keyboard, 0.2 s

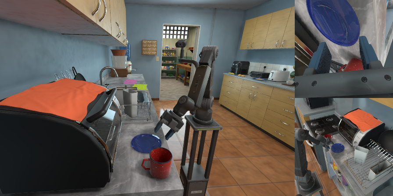R 77 366 572, -56 83 -8, 83 55 -9, 54. Camera 1353, 1 32 95, 100 -2 0

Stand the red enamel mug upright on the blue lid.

> a1 r15 s15 k4 e5 l4 z13
